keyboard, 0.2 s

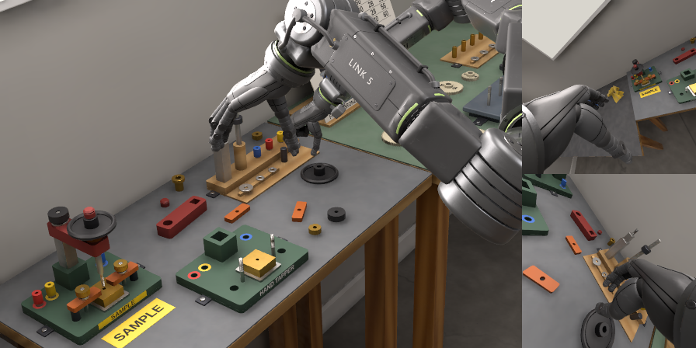R 33 912 1673, 0 100 0, -97 0 24, 28, tips 13 19 105, 20 60 105, 5 59 105, -8 34 56, -18 33 50. L -41 538 1023, 0 100 0, 97 0 -26, 81, tips 13 10 103, 18 -89 104, 3 -90 105, -11 -90 102, -24 -88 86. Base. Camera 1010, -3 50 87, 100 7 0

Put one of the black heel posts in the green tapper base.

R> r1 w46 q3
